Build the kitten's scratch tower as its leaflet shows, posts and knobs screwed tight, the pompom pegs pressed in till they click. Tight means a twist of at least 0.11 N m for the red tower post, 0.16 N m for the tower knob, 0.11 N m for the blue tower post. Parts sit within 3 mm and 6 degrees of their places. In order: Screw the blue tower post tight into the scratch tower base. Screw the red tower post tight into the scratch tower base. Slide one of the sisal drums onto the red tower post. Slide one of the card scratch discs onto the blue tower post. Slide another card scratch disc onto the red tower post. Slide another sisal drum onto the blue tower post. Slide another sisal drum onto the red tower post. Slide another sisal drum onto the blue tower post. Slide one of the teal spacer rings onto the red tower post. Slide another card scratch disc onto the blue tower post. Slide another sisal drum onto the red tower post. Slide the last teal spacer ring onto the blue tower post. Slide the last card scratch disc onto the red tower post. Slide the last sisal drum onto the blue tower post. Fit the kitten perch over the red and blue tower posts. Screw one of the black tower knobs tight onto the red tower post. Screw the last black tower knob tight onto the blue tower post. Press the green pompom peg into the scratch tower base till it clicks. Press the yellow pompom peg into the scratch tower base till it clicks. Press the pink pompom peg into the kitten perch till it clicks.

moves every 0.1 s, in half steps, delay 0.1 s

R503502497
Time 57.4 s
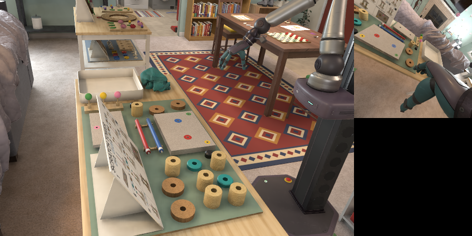C530 R580634603500600500401500485096t515488623i521606624m504606625r487607622l472604602e675528594

R501500496 B503499501
B512495504
B525491509
B537486514
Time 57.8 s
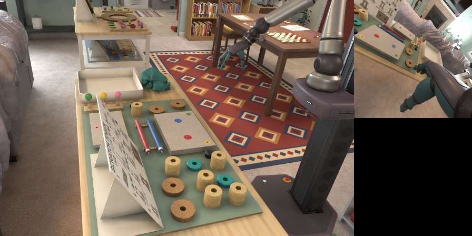C530 R577634603500600500401500484096t515488623i521606624m504606625r487607622l472604602e674528595

B547483518
B555480520
B561479522
B563478523
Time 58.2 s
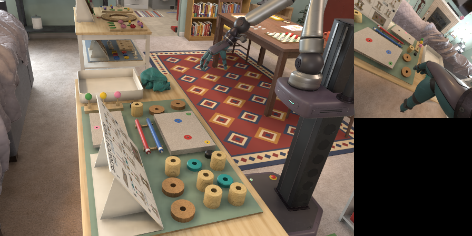C530 R552634600501600501402501479096t515488623i521606624m504606625r487607622l472604602e653528598

B562478523
B558479521
B553480519
B546482517
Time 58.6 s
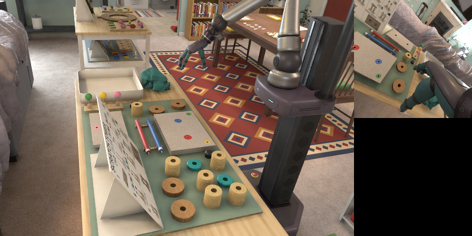C530 R525634596500600500404500472096t515488623i521606624m504606625r487607622l472604602e624529602

B536486514
B524491509
B511496504
hold
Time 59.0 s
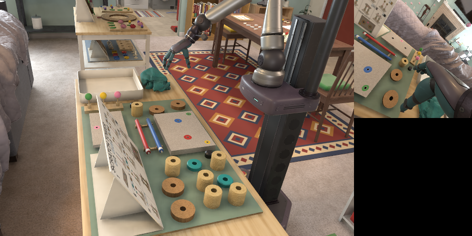C530 R509634593501600500405501469096t515488623i521606624m504606625r487607622l472604602e606529603

hold
hold
hold
hold
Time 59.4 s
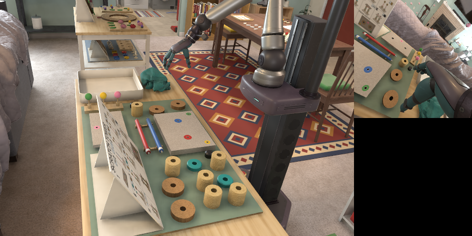C530 R510634593500600500405500469096t515488623i521606624m504606625r487607622l472604602e605529603

hold
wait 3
Re497496505
hold
Re490488513
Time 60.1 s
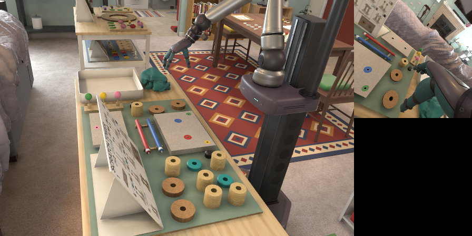C530 R509634593500600500405500469096t515488623i521606624m504606625r487607622l472604602e605529603

R500502500e487486513
Re483482518
R502502501e483482518
Re483480520
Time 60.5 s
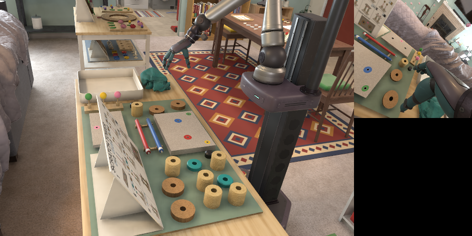C530 R509634593500600500405500469096t515488623i521606624m504606625r487607622l472604602e603527605

Re480478523
Re477476523
Re473474526
Re472474528
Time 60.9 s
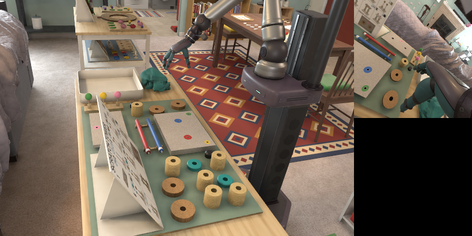C530 R509634594500600500405500469096t515488623i521606624m504606625r487607622l472604602e599523609

Re469474528
Re469474528
Re468476527
Re468478527
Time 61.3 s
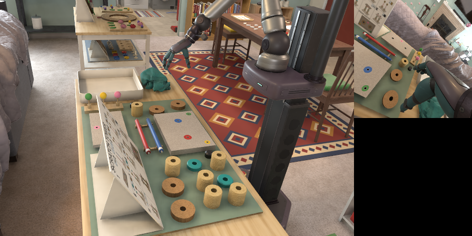C530 R509634594500600500405500469096t515488623i521606624m504606625r487607622l472604602e595519614

Re468478527
Re468480527
Re468482527
Re468482527
